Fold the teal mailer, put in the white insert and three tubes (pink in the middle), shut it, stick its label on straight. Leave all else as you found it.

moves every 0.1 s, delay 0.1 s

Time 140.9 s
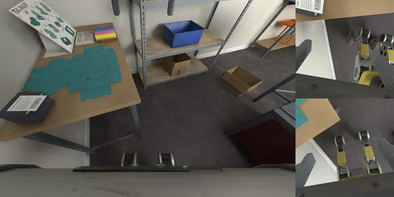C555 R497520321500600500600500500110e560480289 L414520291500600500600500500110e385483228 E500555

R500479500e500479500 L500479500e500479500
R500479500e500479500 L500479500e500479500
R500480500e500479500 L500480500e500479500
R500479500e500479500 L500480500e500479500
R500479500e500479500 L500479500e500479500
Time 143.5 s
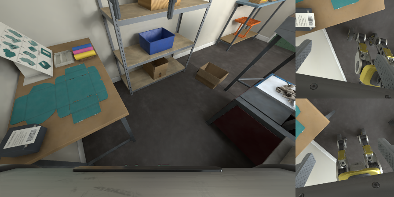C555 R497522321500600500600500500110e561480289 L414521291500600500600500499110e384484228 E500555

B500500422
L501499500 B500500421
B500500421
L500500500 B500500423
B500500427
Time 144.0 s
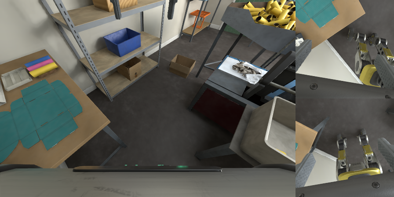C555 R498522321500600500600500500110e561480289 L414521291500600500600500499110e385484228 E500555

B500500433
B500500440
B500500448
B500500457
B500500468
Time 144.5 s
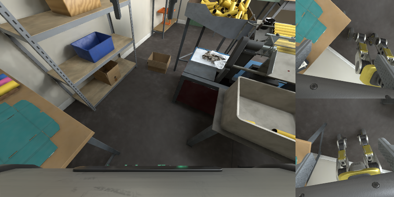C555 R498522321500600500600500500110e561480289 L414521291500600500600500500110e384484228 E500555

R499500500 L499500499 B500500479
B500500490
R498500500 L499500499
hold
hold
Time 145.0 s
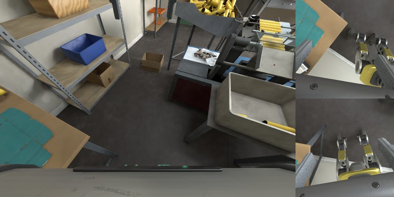C555 R497522321500600500600500500110e561480290 L414521291500600500600500499110e384484228 E500555

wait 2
L499501501
L497504503500499500500
L493510505501498500500
L488516508502497500500e491513503
L485522512502496500500e488518505
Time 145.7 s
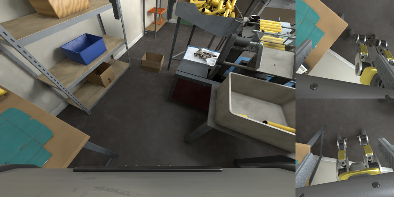C555 R497522321500600500600500500110e561480290 L411525293500600502600500502110e382487229 E500555

L483529514503495501500e487521507
L482535516503494501500e485526507
L481541518504494501500e484531508
L482548519504494501500e484536509
L486553519505495501500e486539509
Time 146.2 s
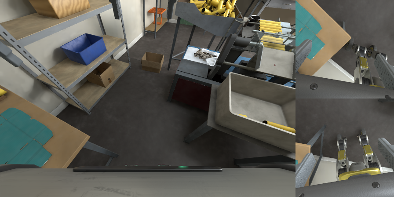C555 R497522321500600500600500500110e561480290 L402545302498600508599501512110e374502233 E500555

L492557519506495501500e487545509
L498560519507496500500e490549510
L505562519507498500500e493553511
L512561518508500500500e497554509
L517556518510501501500e501554507
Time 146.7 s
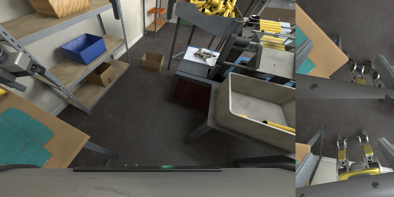C555 R497522321500600500600500500110e561480290 L402578312498598519598499517110e370529238 E500555

L521547519511503502500
L523537521512505504500
L525530521513505504500e512546508
L529523520515505504500e516545507
L532516520515505504500e517542507
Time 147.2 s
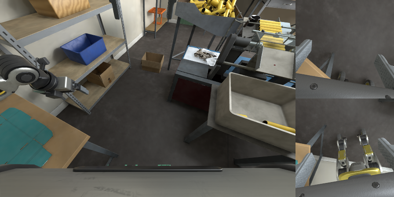C555 R497522321500600500600500500110e561480289 L416597323495591542600501510110e375555243 E500555

L534509519515505503500e520539508
L536504518515504502500e521536507
L536499516515504501500e522532506
L535494515515503500500e522528506
L532491512514502500500e521525506
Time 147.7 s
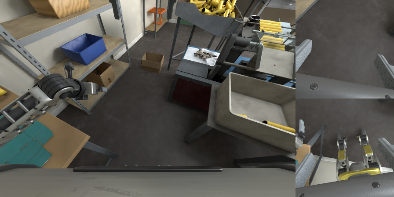C555 R497522321500600500600500500110e561480290 L435599332497576565600502502110e387574247 E500555

L529490510512502500500e520521505
L526489508511502499500e518517504
L522489506509501499500e515514503
L517491504507501499500e512511502
L511493503505501499500
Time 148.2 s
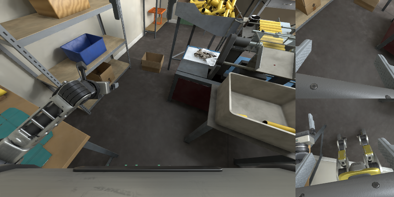C555 R497522321500600500600500500110e561480290 L448593336499562578600500500110e396583249 E500555

L506496501503500499500
L503498500502500500500
hold
hold
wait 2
R498502499499501501500
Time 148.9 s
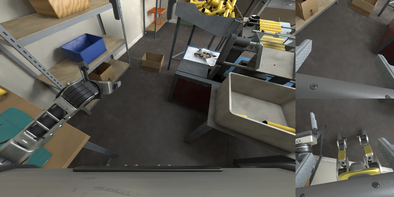C555 R497522321500600500600500500110e561480290 L450592336500560580600500500110e397584249 E500555

R494505499498502504500
R489508498497504506500
R484511496496506509500
R479513494494507512500
R476513493491510514500
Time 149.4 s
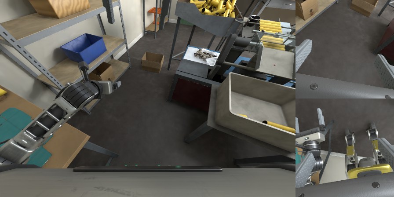C555 R490527319486599494599513491110e562484292 L450592336500560580600500500110e397584249 E500555

R472514492489513516500
R468513489486515518500
R466510487483517519500
R465506486479520520500e510529514
R465501487475522521500
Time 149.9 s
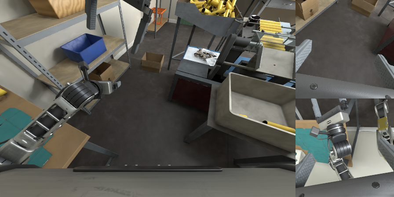C555 R473532313451584477582536456110e566495299 L450592336500560580600500500110e397584249 E500555

R466495489470524521500
R468490491466526521500e513535510
R472485496462527521500e514539509
R478482503457527520500e514541507
R484480510453526519500e514541504
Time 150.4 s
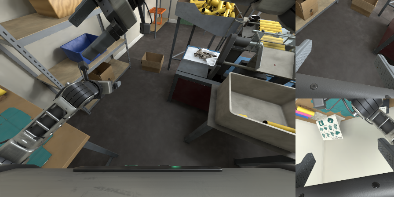C555 R457526310413538470537511408110e573514304 L450592336500560580600500500110e397584249 E500555

R490481517450526519500e515542501
R498483525447525518500e514543498 Le501500500
R506488532444524518500e515544495
R514496538443523518500e515544492
R521506542442522519500
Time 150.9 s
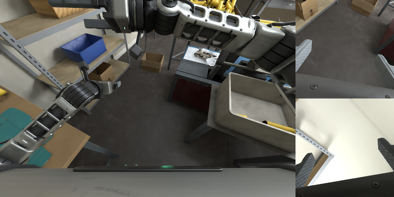C555 R458520324401489503506428431110e581537302 L450592336500560580600500500110e397584249 E500555

R527516543442522519500
R532526541444521519500
R537536537446521520500e513537482
R540545532448521520500e512534480
R541549526450521519500e512531479
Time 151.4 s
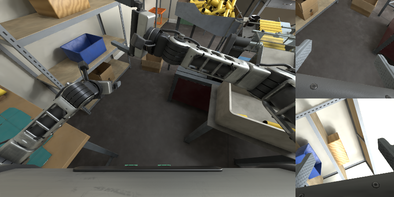C555 R476535345419487557530407521110e588556293 L450592336500560580600500500110e397584249 E500555

R542554518453521518500e511527479
R541557509457522517500e511523479
R541557502461522516500e510521479
R539554495464521514500e509519479
R536551490468520512500e508516481
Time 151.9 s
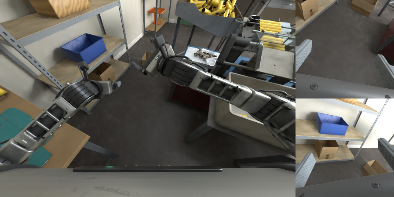C555 R498565349446522581570458558110e594569282 L450592336500560580600500500110e397584249 E500555

R533546486472519510500e507513482
R530542484475518508500e506511484
R526536483479516506500e505509486
R522529484482514505500e504507488
R518523485486512504500e503505490
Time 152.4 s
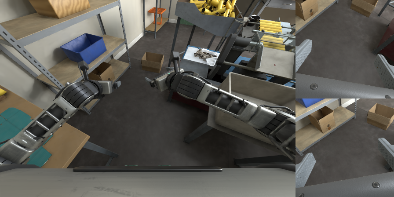C555 R513586340466552579590493543110e598575273 L450591336500560580600500500110e397584249 E500555

R514518488489509502500e503504492
R510513491493506501500e502503495
R506506495496504501500e501502497
hold
R500500500
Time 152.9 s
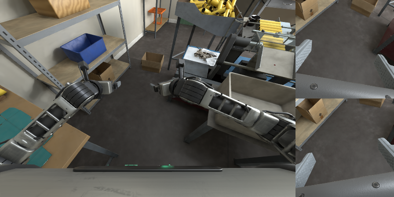C555 R518591336473560575594500534110e598576270 L450592336500560580600500500110e397584249 E500555

hold
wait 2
Re493512492
Re485524483
Re479529478
Re476529477
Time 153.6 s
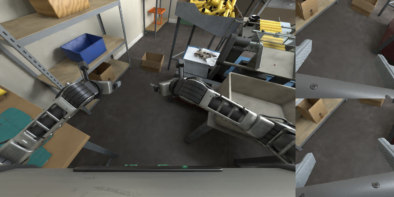C555 R518592336473560575594500534110e593584265 L450592336500560580600500500110e397584249 E500555

Re473528477
Re469526476
Re466523476
Re463520476
Re461518477
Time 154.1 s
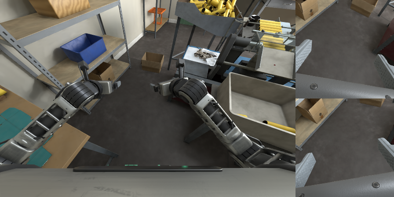C555 R518592336473560575594500534110e576597252 L450592336500560580600500500110e397584249 E500555

Re458515478
Re456511479
Re469506485
hold
R500500500
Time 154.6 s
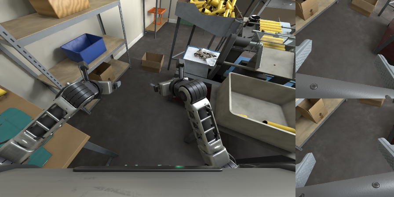C555 R518592336473560575594500534110e560602243 L450592336500560580600500500110e397584249 E500555

hold
hold
B502500500
B507500500
B514500500
B523500500
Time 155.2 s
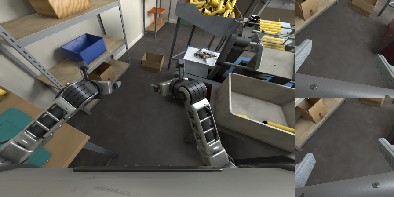C555 R518592336473560575594500534110e560602245 L450592336500560580600500500110e397584250 E500555

B531500500
B538500500
B544500500
B550500500
B555500500
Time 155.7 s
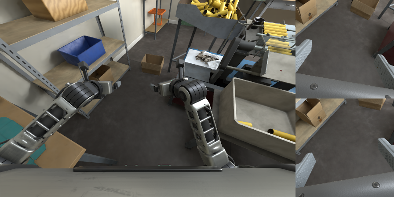C555 R518592336473560575594500534110e560602247 L450592336500560580600500500110e397584252 E500555

B560500500
B564500499
B567500499
B570500500
B571500500
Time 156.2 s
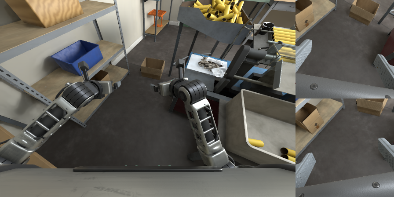C555 R518592336473560575594500534110e560602247 L450592336500560580600500500110e397584253 E500555

B572500500
B572500500
B571500500
B569500499
B566500499
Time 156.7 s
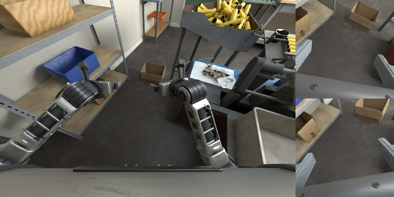C555 R518592336473560575594500534110e560602247 L450592336500560580600500500110e397584253 E500555

B563500500
B559500500
B554500500
B548500500
B541500500
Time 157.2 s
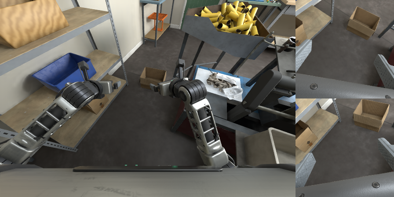C555 R518592336473560575594500534110e560602246 L450592336500560580600500500110e397584251 E500555

B535500500
B528500500
B521500500
B512500500
B505500500
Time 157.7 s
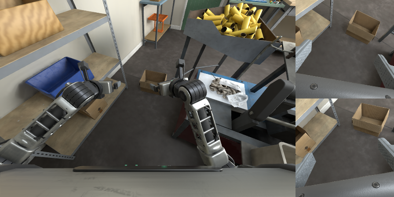C555 R518592336473560575594500534110e560602244 L450592336500560580600500500110e397584249 E500555

B501500502
B502500507
B505500513
B507500519
B509500524
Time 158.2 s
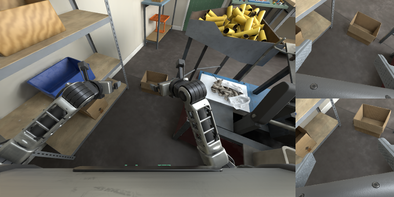C555 R518592336473560575594500534110e559602244 L450592336500560580600500500110e397584249 E500555

R499500500 L499500500 B511500529
B512500534
B514501539
B515501543
L499500500 B517501548
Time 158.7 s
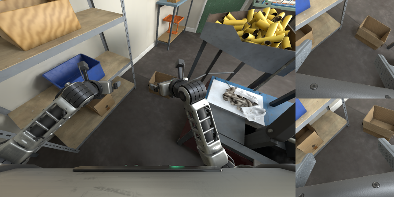C555 R517592336473560575594500534110e559602246 L449592336500560580600500500110e396584248 E500555

R500500500500499500500 B519501553
B520501557
B521501561
R499500500 B523501565
B524501568
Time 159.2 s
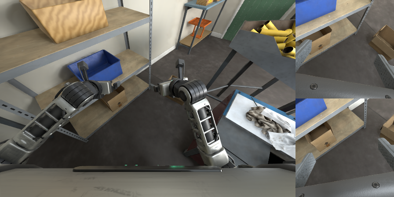C555 R517592336472560575594500535110e559602247 L449592336500560580600500500110e396584248 E500555

B525502571
B526502575
B527502578
B528502580
B529502581
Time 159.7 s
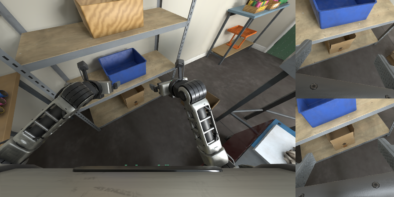C555 R517592336472560575594500535110e559602247 L449592336500560580600500500110e396584247 E500555

L499500500 B529502583
B530502585
B530503586
B530503587
B530502587
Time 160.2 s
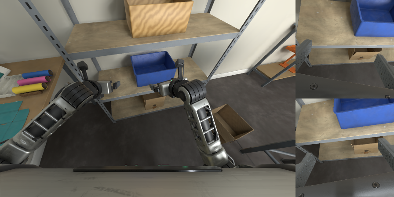C555 R517592336472560575594500535110e559602247 L449592336500560580600500500110e396584247 E500555

B531502587
B531502587
B531503586
B530503585
B529502584
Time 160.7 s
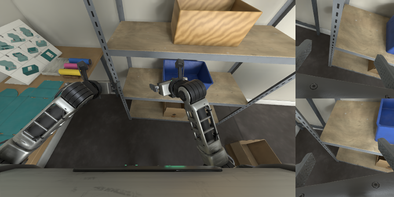C555 R517592336472560575594500535110e559602247 L449592336500560580600500500110e396584247 E500555

B528502583
B528502581
B528502578
B527502575
B526502573
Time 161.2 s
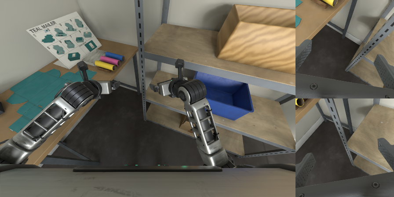C555 R517592336472560575594500535110e559602247 L449592336500560580600500500110e396584247 E500555

B524502570
B523501566
B522501562
B521501559
B519501555
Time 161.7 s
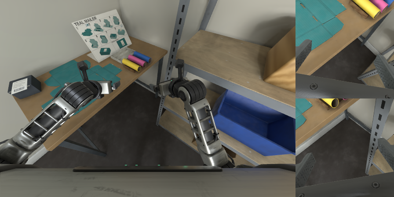C555 R517592336472560575594500535110e559602246 L449592336500560580600500500110e396584248 E500555

B517501550
L501500500 B516501546
B515500541
B513500536
R501500500 B511500531
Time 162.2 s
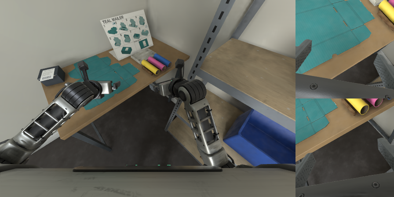C555 R517592336472560575594500535110e560602245 L449592336500560580600500500110e397584248 E500555

B509501526
B507500521
L501500500 B505500515
R501500499 B503500510
hold
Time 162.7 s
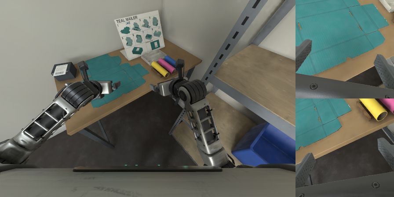C555 R517592336472560575594500535110e560602244 L450592336500560580600500500110e397584249 E500555

B506500501
B518500500
B533500500
B546500500
B555500500
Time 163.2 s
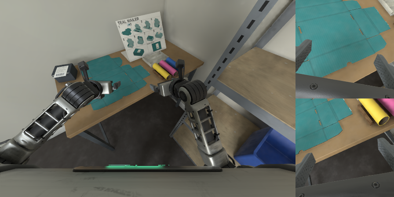C555 R518592336472560575594500535110e560602247 L450592336500560580600500500110e397584252 E500555

B560500500
B560500500
B557500500
B550500500
B540500500
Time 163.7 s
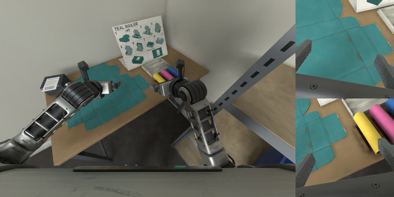C555 R518592336472560575594500535110e560602246 L450592336500560580600500500110e397584251 E500555

R500499499 B527500500
B513500500
B504500505
B502500516
B506500530
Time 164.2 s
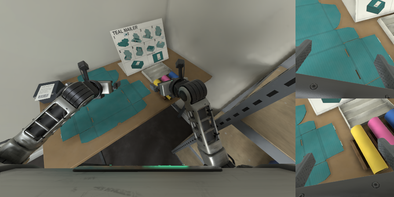C555 R517592336472560575594500535110e560602244 L450592336500560580600500500110e397584249 E500555

B511500543
R499500501 L499501500 B515501554
L499500500 B518501563
B519501570
R499501500 L499500500 B520501574
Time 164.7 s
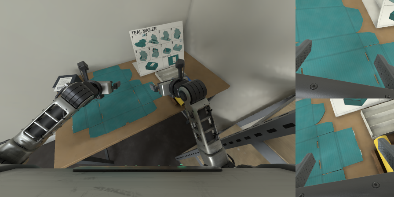C555 R517592336472560575594500535110e559602246 L449592336500560580600500500110e396584247 E500555

B520501576
B520501575
B519501572
B517501565
B515501557
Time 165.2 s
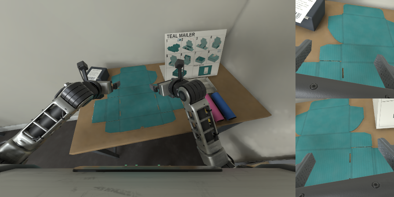C555 R517592336472560575594500535110e559602246 L449592336500560580600500500110e396584247 E500555

L501500500 B512501546
R501499500 B509501535
B505500521
hold
R502500499 L501499500
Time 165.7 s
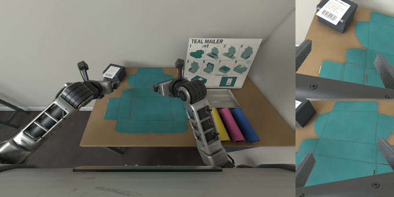C555 R517592336472560575594500535110e560602244 L449592336500560580600500500110e397584249 E500555

hold
hold
R502502501498501500500 L501502501498500500500
R510510505490504499500 L507511505489500499500
R520519509481506497500 L514521509479500499500
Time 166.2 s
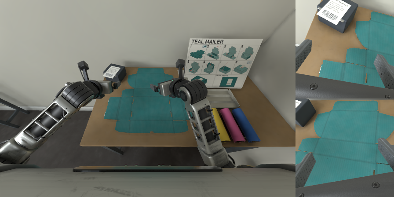C555 R518592336473562574594501533110e559602246 L450592337500562578600500500110e399585252 E500555

R524524511476508497500 L518525511474501498500
R525524510474508497500 L518525510473501498500
R524522509475508497500 L517524510473501498500
R525522509475509496500 L518523510473501498500
R525522509475509496500 L517523509475501499500
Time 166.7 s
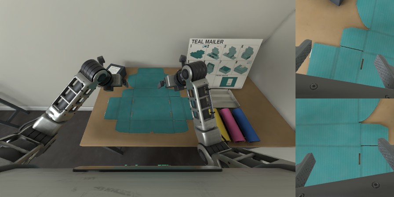C555 R531605342486589543598507518110e557596264 L459606342503591541600497499110e415584273 E500555

R523521509476508497500 L516523509477501499500
R521521509478507498500 L513523509480501499500
R518522510481506498500 L511523510483500499500
R513524511486505498500 L507524510488500499500
R507527512492503498500 L505525511493500499500
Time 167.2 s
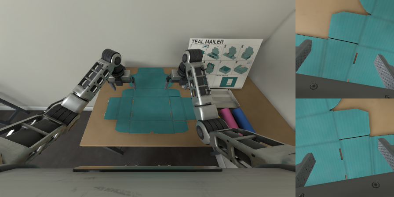C555 R542616347493600505600506502110e557587279 L466618348505600504600495499110e429579285 E500555

R503529513497501499500 L502526512
R501529513 L501526511
R500525508 L500523507
R499519503 L500518503
R500513500 L499513500
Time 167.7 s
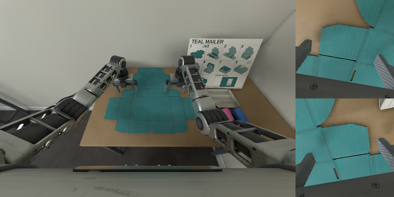C555 R543631352495600500600505500110e556585281 L467631353505600500600495499110e434579287 E500555

R500509500 L499510500
R501508500 L500508500
R500508501 L500510500
L500510499
hold
